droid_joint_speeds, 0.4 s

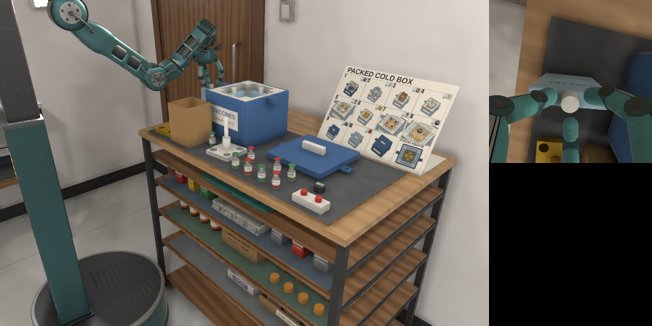R joints 2 41 90 45 -107 116, 607 66 1033, 20 5 -98, -14 -99 -8, 35, tips 0 -26 152, 22 13 153, -22 13 152. Torso joints 705. Base. Camera -172 -1360 1438, 50 75 -44, 83 -56 0

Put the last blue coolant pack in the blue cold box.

[0.00, -0.04, -0.03, -0.02, 0.05, -0.05, 0.76, 0.000, 0.000, 0.000, 0.000, 0.000, 0.000, 0.000, 0.000, 0.000, 0.000, 0.000, 0.000, 0.000]
